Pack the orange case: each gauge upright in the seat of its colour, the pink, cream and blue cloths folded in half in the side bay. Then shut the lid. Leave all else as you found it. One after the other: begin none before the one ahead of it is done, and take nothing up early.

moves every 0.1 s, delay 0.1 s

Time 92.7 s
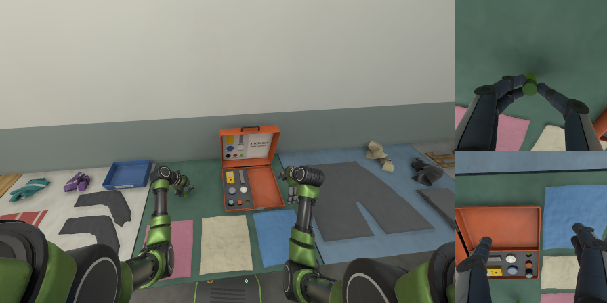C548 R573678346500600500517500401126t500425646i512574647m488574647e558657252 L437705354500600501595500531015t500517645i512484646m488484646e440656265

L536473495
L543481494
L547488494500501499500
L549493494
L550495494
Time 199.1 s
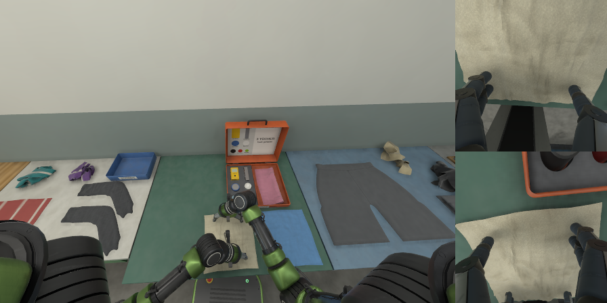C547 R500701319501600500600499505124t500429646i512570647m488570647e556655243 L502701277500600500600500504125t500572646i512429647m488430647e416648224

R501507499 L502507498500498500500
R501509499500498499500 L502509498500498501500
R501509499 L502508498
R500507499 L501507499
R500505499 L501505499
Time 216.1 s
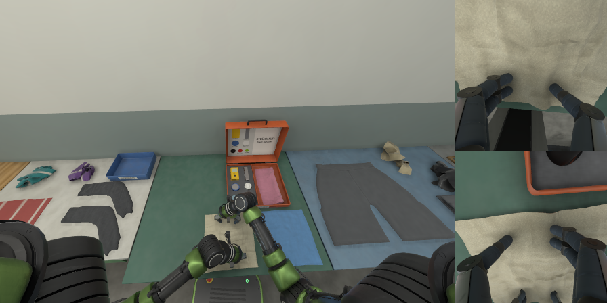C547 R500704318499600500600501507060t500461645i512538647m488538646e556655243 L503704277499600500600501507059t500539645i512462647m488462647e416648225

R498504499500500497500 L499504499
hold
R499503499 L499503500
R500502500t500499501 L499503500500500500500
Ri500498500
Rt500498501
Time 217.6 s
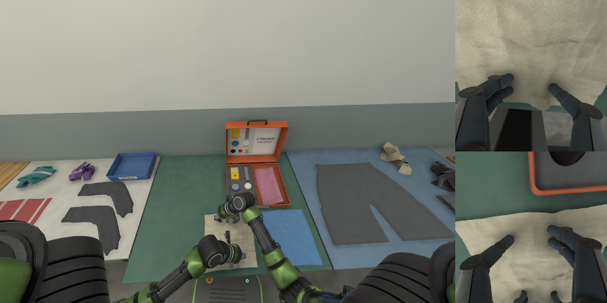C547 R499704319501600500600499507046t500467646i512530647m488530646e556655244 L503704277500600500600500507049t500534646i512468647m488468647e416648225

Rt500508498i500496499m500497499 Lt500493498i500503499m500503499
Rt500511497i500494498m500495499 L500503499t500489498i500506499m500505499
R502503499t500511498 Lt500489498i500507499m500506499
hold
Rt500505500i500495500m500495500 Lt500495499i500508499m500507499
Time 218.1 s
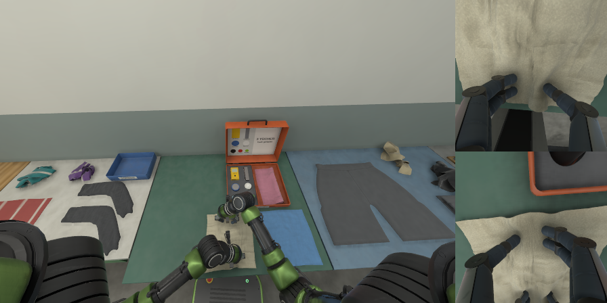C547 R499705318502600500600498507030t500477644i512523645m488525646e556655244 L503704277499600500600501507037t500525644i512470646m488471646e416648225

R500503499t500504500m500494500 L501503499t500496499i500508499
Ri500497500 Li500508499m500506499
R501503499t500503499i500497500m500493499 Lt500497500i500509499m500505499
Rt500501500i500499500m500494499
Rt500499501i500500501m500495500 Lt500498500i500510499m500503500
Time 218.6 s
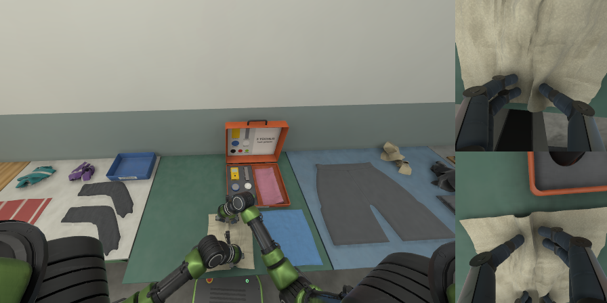C547 R499705318502600500600498507024t500481643i512518645m488525646e556655244 L502704277498600500600502507029t500520643i512471646m488478645e416648225

Rt500498501i500502501m500496500 L502502499t500498500
Lt500498500i500511499m500502500
Rt500497501 Lt500498500
Rm500497500 Lt500499500
Lt500501501i500508500m500500501
R500502499i500503501 Lt500502501i500507500m500499501
R500503499t500496501 Lt500503501m500498501
hold
Li500506500
Lt500502501
Lt500502501
Lt500502501m500499501
hold
Lm500499500
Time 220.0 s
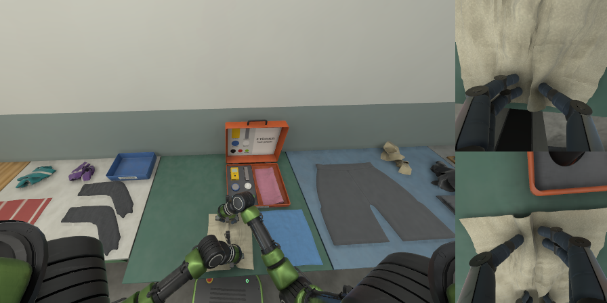C547 R499705318502600500600498507026t500480644i512519646m488525646e556655244 L503704277499600500600501507028t500521645i512472647m488478646e416648226

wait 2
R500498499t500497501m500498500
R501495499t500493502i500507501m500501501
R502494499500500501500t500488502i500512501m500507501
R505495500t500486500i500514500m500511500
R507497500500500501500i500511500m500510500
R508499500
R508499500t500498500
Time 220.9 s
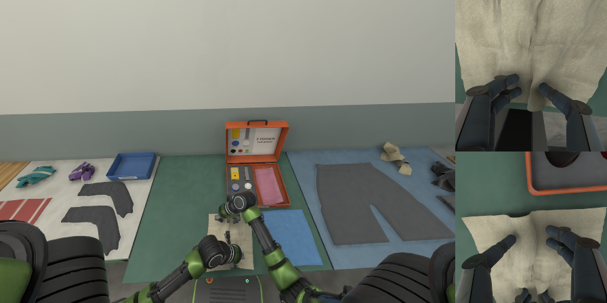C547 R501703318501600500600499507051t500465646i512533647m488533647e556655243 L503704277499600500600501507028t500521645i512473647m488478646e416648225

R507499500
R505500500i500501500
hold
R502502500
R501503500
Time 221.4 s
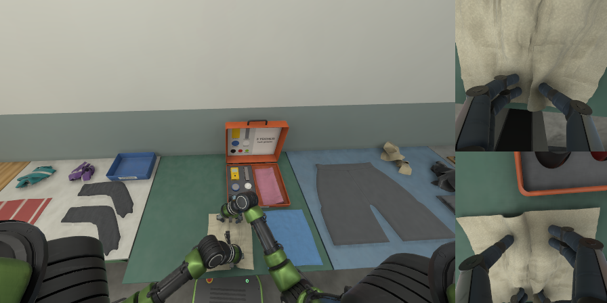C547 R503703318501600500600499507056t500463645i512536647m488536647e557655242 L503704277499600500600501507028t500521645i512473647m488478646e416648225

R501504500
R501505500
hold
hold
hold
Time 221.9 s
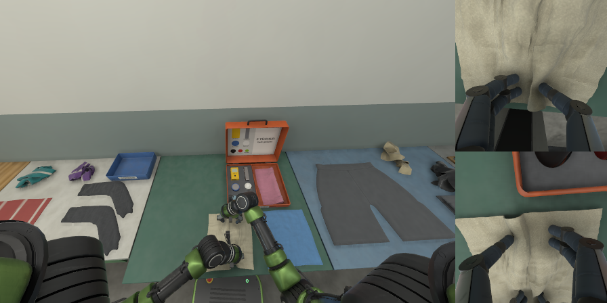C547 R503704319501600500600499507056t500463645i512536647m488536647e557655242 L503704277499600500600501507028t500521645i512473647m488478646e416648225

Rt500504500i500496500m500496500 Lt500501500m500501500
Rt500512500i500488500m500488500 Lt500497499i500509498m500503499
R501502499 L501502500t500494498i500511498m500506499
Rt500512500i500488500m500487500
R501503499t500502500i500499500m500498500 Li500511498
Rt500505498i500497499m500494498 Lt500497499i500510498m500503499
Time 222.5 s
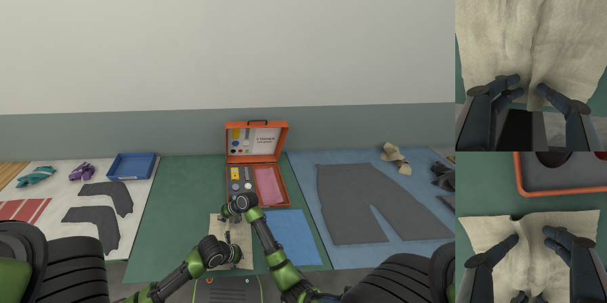C547 R503704319501600500600499507036t500473646i512523647m488528647e557655242 L503704277499600500600501507019t500516643i512477646m488483645e416648225

R501503499t500509498i500494499m500491498
R501502499t500510498i500493498m500490498 L501502499i500506499m500502499
Lt500498500m500502500
R501502499t500506499i500496499m500495499 Li500504500
Rt500505499i500496500m500496500
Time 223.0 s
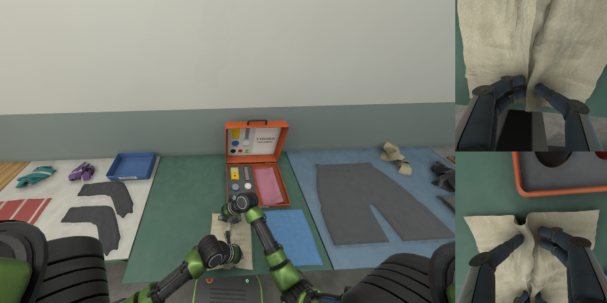C547 R503704319501600500600499507022t500480644i512518645m488519645e556655242 L503705277499600500600501507012t500514643i512483645m488485645e416648225

R501502499 L501502499t500498500i500504500m500502500
Rt500504499i500497500m500496500 Lm500502500
Rt500504499i500497499m500496499 Lt500498500i500505500m500502500
R500502499 Lt500498500i500506499m500502500
Ri500497500m500496500 Lt500498500
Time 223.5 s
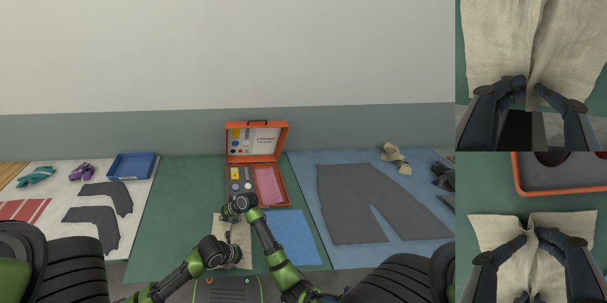C547 R503705319501600500600499507013t500485643i512514645m488516645e556655242 L503704277499600500600501507010t500512643i512483646m488487645e416648225

Rt500501500
R499502499
Rt500499501i500500501m500497500 L500502499t500500501i500504500m500499501
Rt500498501i500501500m500498500 Lt500501501i500502500
Rt500497502i500502501 Lt500502501m500498501
R498502499m500499501
Rt500497502i500502501 Lt500502501i500502501
R497502499 Li500501501m500498501
Lt500503501
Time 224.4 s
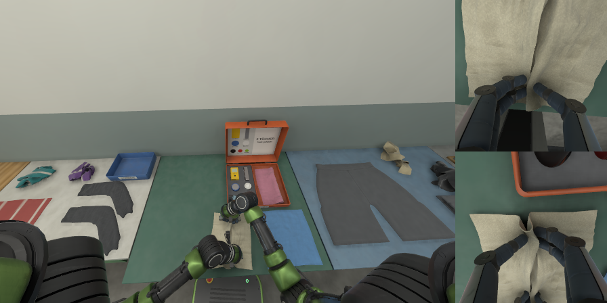C547 R503704319501600500600499507012t500486644i512513646m488517646e556655243 L503704277499600500600501507009t500512644i512485646m488488645e416648225

R497503499 Lt500502501
R497502499
L500502499
R497502499
hold
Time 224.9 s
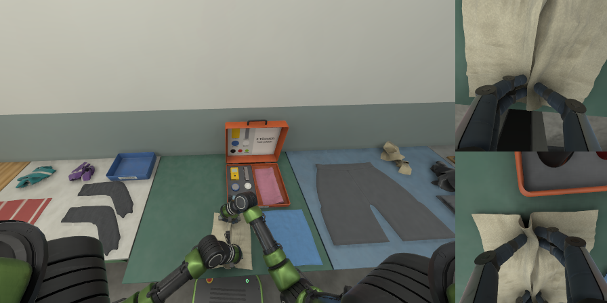C547 R502704319502600500600498507015t500485645i512514646m488519647e556655243 L503704277499600500600501507009t500513645i512485646m488488646e416648225

R497502499
R497502499
R497502499
R497502499m500495499
R497502499t500499500
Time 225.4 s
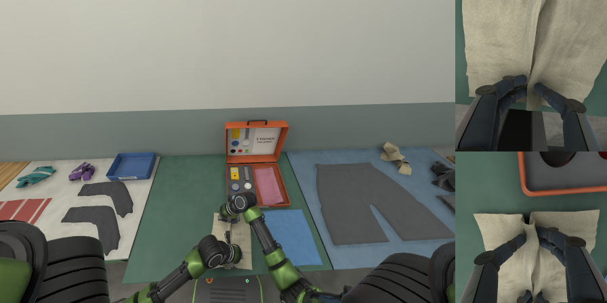C547 R501704319502600500600498507017t500484645i512514646m488521648e556655243 L503704277499600500600501507010t500513645i512485646m488487646e416648225

R497502499
R497502499
R497502499
R497502499
hold
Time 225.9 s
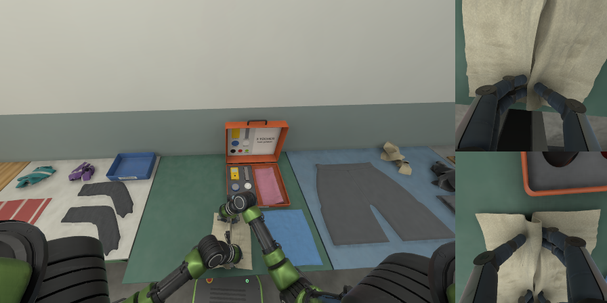C547 R501704318502600500600498507018t500483645i512514646m488523648e556655243 L503704277499600500600501507010t500513645i512485646m488487646e416648225

hold
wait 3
R498502499500500500500t500498500i500503501m500495499 Lt500497499i500505499m500502499
R497501499500500499500t500491501i500510501m500501499 L500501499t500490496i500511497m500508497
R496501499501500498500t500485500i500517500m500509499 Lt500482491i500517494m500514494
R496501499501500497500t500484500i500517500m500511499 L500500499t500482490i500517493m500514494
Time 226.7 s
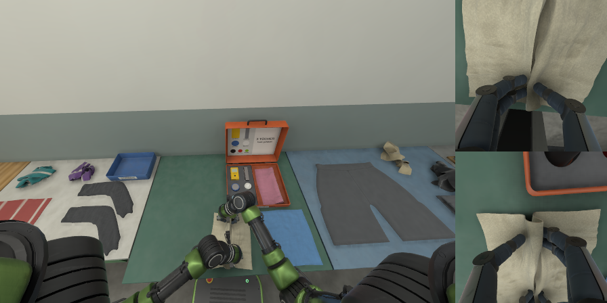C547 R500704318503600499600497507024t500480645i512519647m488523647e555655244 L503704277499600500600501507001t500508643i512489645m488491644e416648225

Rt500483501 Lt500485492i500515494
R497501499t500485501 Lm500511496
Rt500487501 L500499500
R497501499t500488501
Lt500485492i500515493
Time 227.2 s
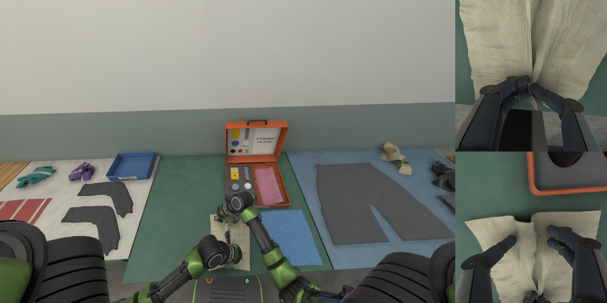C547 R499704318505600500600495507050t500466645i512533647m488534647e555655244 L503704277499600500600501507000t500507642i512491645m488494644e416648225

R497501499t500491501
R497502499
R497502499
R497502499t500494501
R497502499
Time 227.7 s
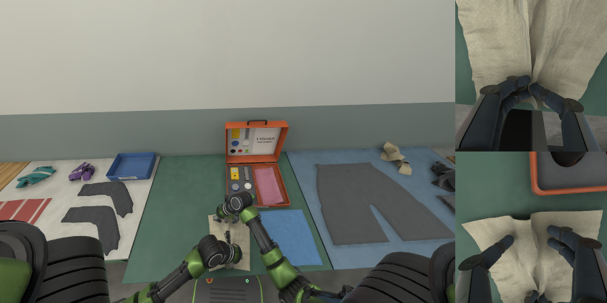C547 R498704318505600500600495507054t500463645i512533647m488534647e555655244 L503704277499600500600501507000t500507642i512491645m488494644e416648225

R497502499t500495501
R497502499
hold
hold
hold
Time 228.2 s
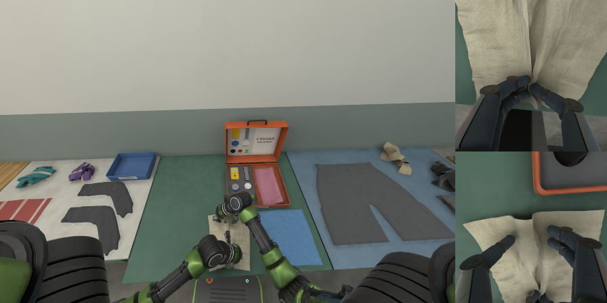C547 R498704318504600500600496507052t500465645i512533647m488534647e555655245 L503704277499600500600501507000t500507642i512491645m488494644e416648225

R497502499t500489501i500505500m500504500
R496501499t500479500i500513500m500513500
Rt500472499i500516500m500515500
R496501499t500472498m500512500
R496502500t500478497
R495501500
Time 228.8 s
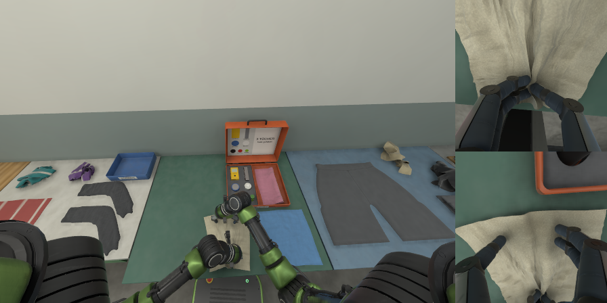C547 R497704318504600500600496507085t500446646i512548647m488547647e555655245 L503704277499600500600501507000t500507642i512491645m488494644e416648225

R496500500t500505501i500496500m500496500
R496500499t500521502i500488500m500488500
R497500499t500533501i500481499m500481499
R497500499t500531499i500482498m500482498
R498501499i500487498m500487498 L500500499
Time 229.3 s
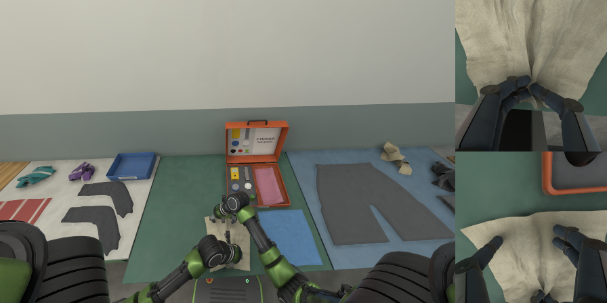C547 R495704318504600500600496507064t500455646i512536646m488536646e554655246 L503704277499600500600501507000t500507642i512491645m488494644e416648225

R498501499t500513498i500490499m500489499
R498500499t500495501i500507501m500507501
R497500499t500481502i500517502m500518502
R497500499t500472501i500523501m500524501
R496501499t500471499
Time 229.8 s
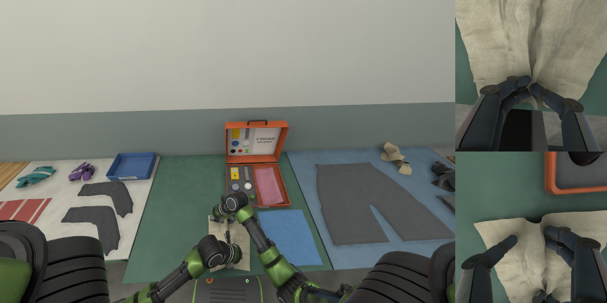C547 R494704318505600500600495507050t500467645i512534646m488533646e554655246 L503704277499600500600501507000t500507642i512491645m488494644e416648225

Rt500476498
Rt500483498m500503500
Rt500490498
Rt500496499
Rt500501500
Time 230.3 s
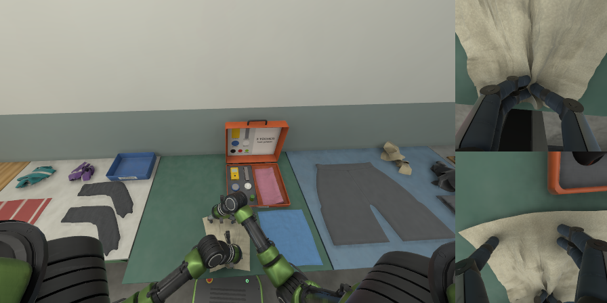C547 R493704318505600500600495507095t500437644i512550646m488550647e554655246 L503704277499600500600501507000t500507642i512491645m488494644e416648225

Rt500504501
R500499499t500507501
R501498499t500508501
R501496499t500509501
R501494499t500508501
R501493499
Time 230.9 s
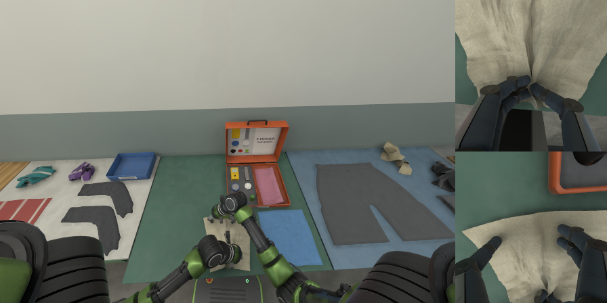C547 R493704318505600500600495507087t500445645i512550646m488550647e554655246 L503704277499600500600501507000t500507642i512491645m488494644e416648225

R503494499500499501500
R505496499500498502500t500501500
R507498499500498503500
R508499499500498503500
R508500499
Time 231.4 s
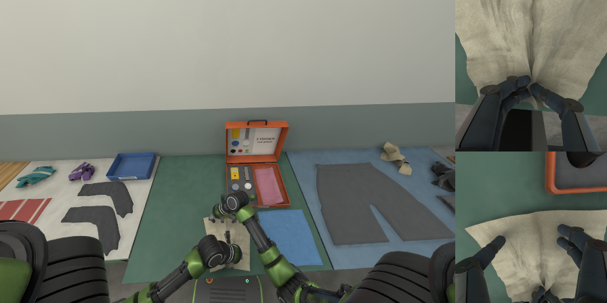C547 R495702318503600500600497509084t500449645i512550646m488550647e555655245 L503704277499600500600501507000t500507642i512491645m488494644e416648225

R507500499
R507500499
R507501499
R505503499
R503504499
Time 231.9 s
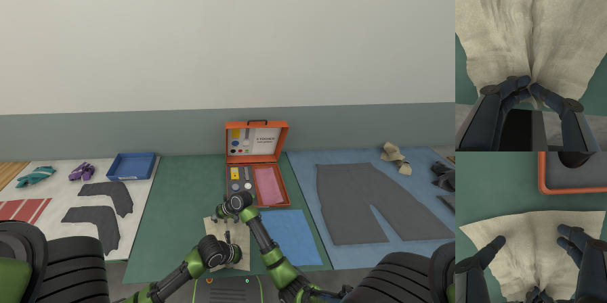C547 R497702318501600500600499510084t500449645i512550646m488550647e555655244 L503704277499600500600501507000t500507642i512491645m488494644e416648225

R501505499
R500504499
hold
R500501499
hold
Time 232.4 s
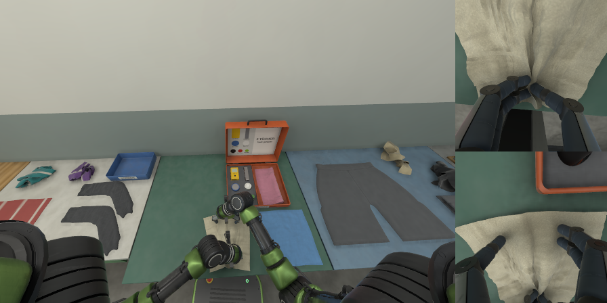C547 R498704318502600500600498510084t500449645i512550646m488550647e555655244 L503704277499600500600501507000t500507642i512491645m488494644e416648225

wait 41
R500498499t500508500i500492500m500493500
R500497499t500512500i500487500m500488500
R500496499t500512500i500487500m500488500
Rt500512500i500488500m500488500
Rt500503500i500498500m500498500
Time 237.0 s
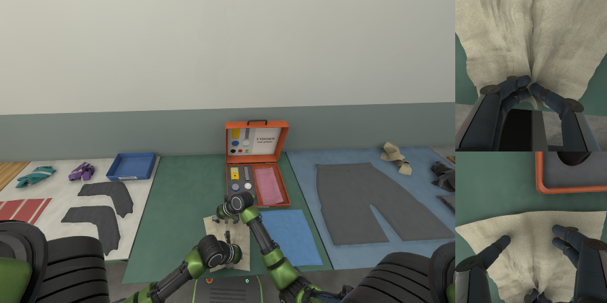C547 R498703317502600500600498510064t500459645i512539646m488540647e556655244 L503704277499600500600501507000t500507642i512491645m488494644e416648225

Rt500511498i500492499m500492499
Rt500501500i500499500m500499500
Rt500510498i500492499m500492499
Rt500499501i500499501m500498500
Rt500506499i500495499m500495499
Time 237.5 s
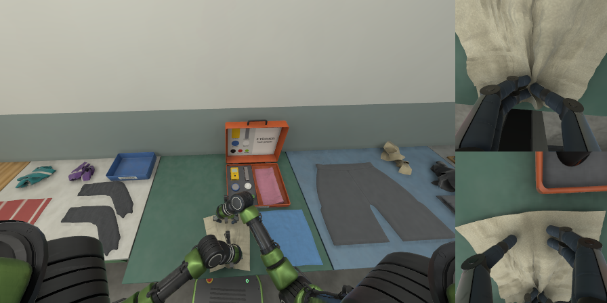C547 R498703317502600500600498510043t500470644i512531646m488531646e555655244 L503704277499600500600501507000t500507642i512491645m488494644e416648225

Rt500496501i500502500m500501500
Ri500502501
R501501500t500496501m500502501
R501502500
hold
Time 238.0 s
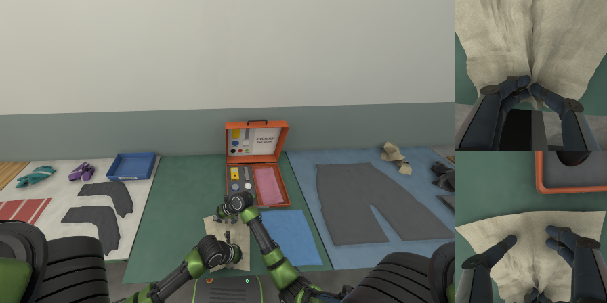C547 R498703318502600500600498510047t500468645i512532647m488531646e555655244 L503704277499600500600501507000t500507642i512491645m488494644e416648225

R500502499
R500502499
hold
hold
hold
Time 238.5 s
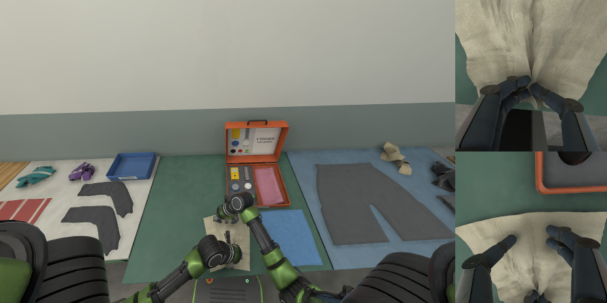C547 R498704318502600500600498510047t500467645i512532647m488532647e556655244 L503704277499600500600501507000t500507642i512491645m488494644e416648225

hold
R500501499500500499500
R500503499500500498500
R500504499500500497500
hold
R501503499
hold
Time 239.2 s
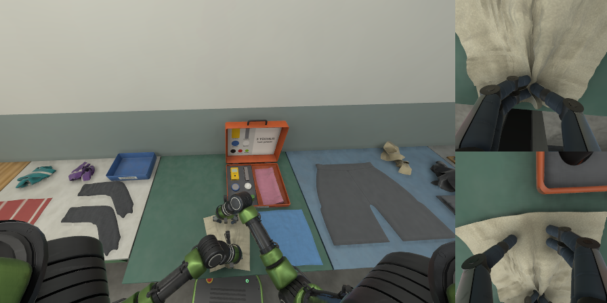C547 R498704318503600500599497510047t500468645i512532647m488532647e555655244 L503704277499600500600501507000t500507642i512491645m488494644e416648225

hold
R501502499t500507501i500491500m500491500
R502502499t500511501i500487500m500488500
Ri500487500m500488500
R504503500t500505499i500498499m500498499
R505503500t500510497i500496498m500496498
Rt500513496i500494498m500494498
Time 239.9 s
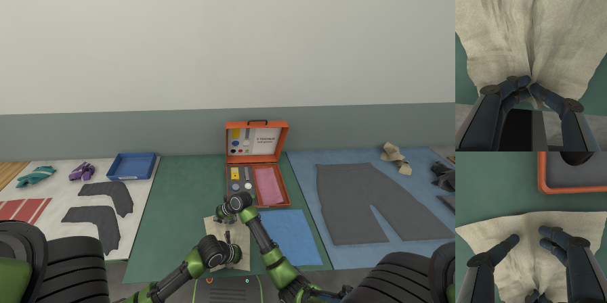C547 R498704318503600500599497510031t500472647i512520647m488521647e556655244 L503704277499600500600501507000t500507642i512491645m488494644e416648225

R505502499500500499500
hold
R503500499i500497500m500497500
R502501500t500503500i500497500m500497500
R502501500
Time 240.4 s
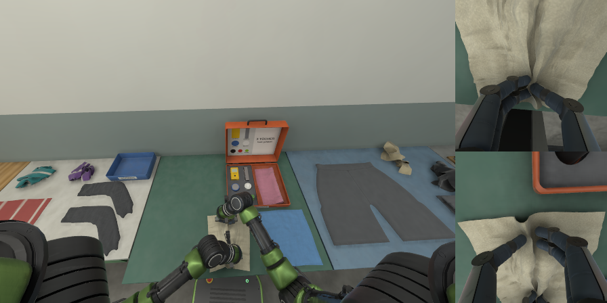C547 R499705318504600500599496510013t500485643i512514645m488514645e555655244 L503704277499600500600501507000t500507642i512491645m488494644e416648225

R502502500t500503500i500498499m500497500
R503503499i500497500
hold
R503502499t500501500i500499500
R504502499t500500501i500501501m500501501
Rt500499501i500502501m500502501
R504503499t500499501
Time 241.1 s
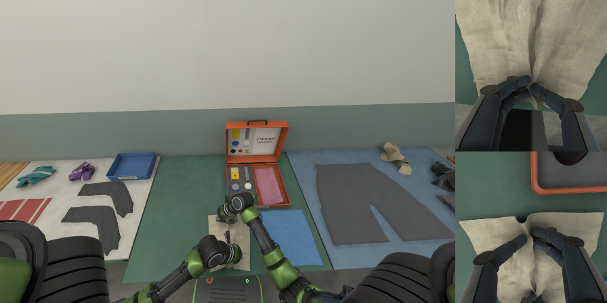C547 R500704318503600500599497510010t500485644i512512646m488512646e556655244 L503704277499600500600501507000t500507642i512491645m488494644e416648225

R504503499
R504503499t500499501i500502500m500502500
R504502499
R504502499m500501501
R504503499
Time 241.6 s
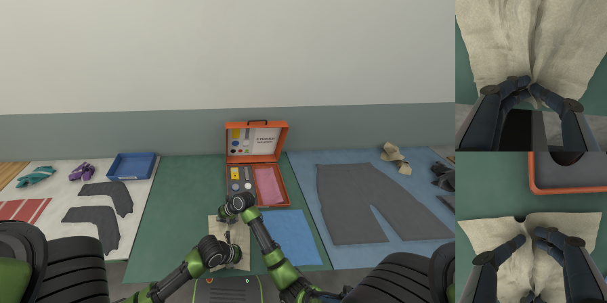C547 R500704318503600500599497510014t500483645i512513646m488514646e556655244 L503704277499600500600501507000t500507642i512491645m488494644e416648225

R504503499
R504503499
Rm500501500
R504502499
hold
R503503499t500502500
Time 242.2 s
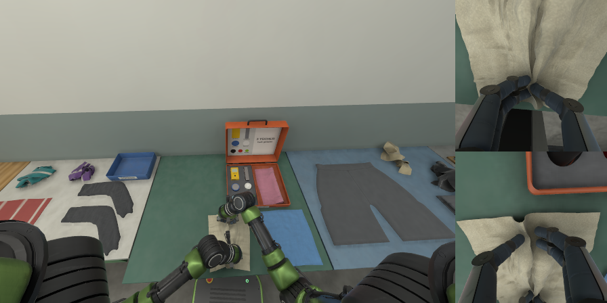C547 R501704318503600500599497510017t500481645i512514646m488515647e556655243 L503704277499600500600501507000t500507642i512491645m488494644e416648225

hold
R502503499
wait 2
R503503499t500507498i500497499m500496498
R504503499t500515495i500491497m500490496
R505503499t500522490i500485494m500485493
R505502500t500520490i500486494m500486494
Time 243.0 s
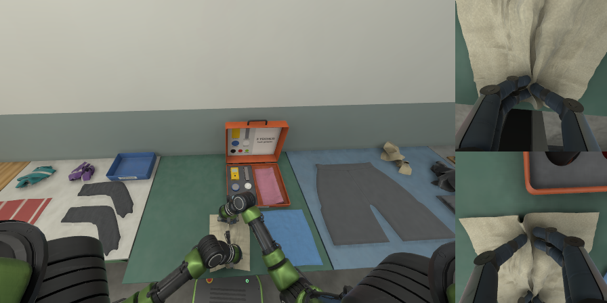C547 R501705318504600500599496510003t500489643i512509644m488509644e556655243 L503704277499600500600501507000t500507642i512491645m488494644e416648225

R504500500t500513494i500489496m500489496
R503499500
R503499499
R503499499t500513494i500489496m500489496
Ri500489495
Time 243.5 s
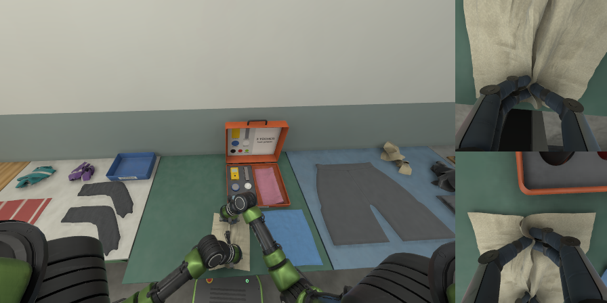C547 R503705318504600500599496510000t500494641i512505644m488506644e556655243 L503704277499600500600501507000t500507642i512491645m488494644e416648225

R502499500t500514493
R501499500i500489495m500488495
hold
hold
Ri500488494
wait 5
R500497499500501501500 L500498499500501500500
R500494499500503501500 L500495500500502500500
R501490500500505502500 L501491500500504500500
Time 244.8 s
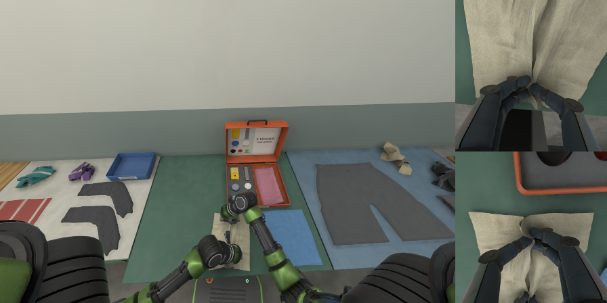C547 R503704318504600500599496510000t500493642i512505644m488505644e556655242 L503704277499600500600501507000t500507642i512491645m488494644e416648225

R501486501500507503500 L501487501500505500500
R501481501500507503500 L502481501500505500500
R501476501500506502500 L502476502500504499500
R502472502 L503472502
R502470503 L503471503
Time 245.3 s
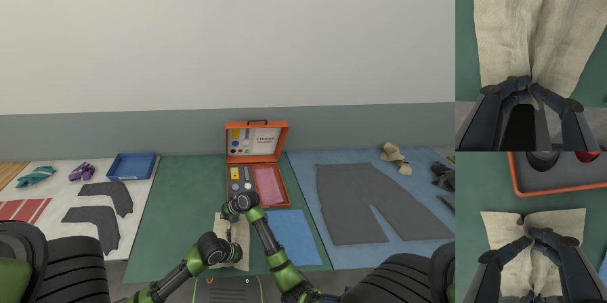C547 R503698318501600500600499501000t500493642i512505644m488505644e557655242 L503697277500600500600500501000t500507642i512491645m488494644e418648225

R502470504500500500500 L504470504499500500500
R502470504 L504470504
R503470504500499501500 L504470504498499501500
R504470504 L504470505497499501500
R504470505500499501500 L505470505496499501500
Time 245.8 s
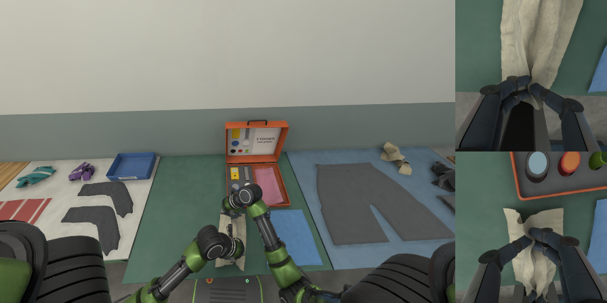C547 R504686320500600500600500501000t500493642i512505644m488505644e555655245 L505686279500600499600500501000t500507642i512491645m488494644e422650228

R505471506500499501500 L505471506495499502500
R506471507500499502500 L506472508
R507472509500499503500 L508473510497499501500
R508474512500499503500 L509475513
R509477514500499503500 L510477515499499499500
